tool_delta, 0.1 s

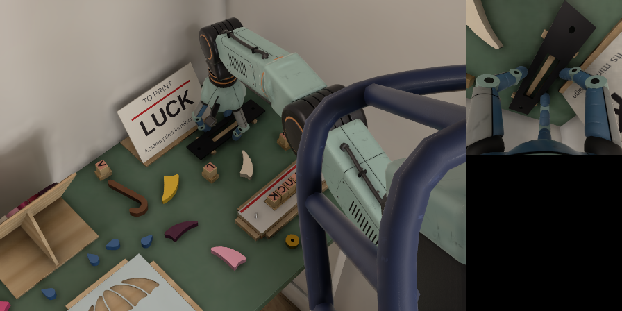R -14 1137 924, 0 100 0, -70 0 72, 56, tips 0 -39 147, 29 19 146, -29 19 146. Camera 1152, 1 80 59, 100 -1 0

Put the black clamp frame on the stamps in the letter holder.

R500500498500500500485t500507498i499494499m501495499
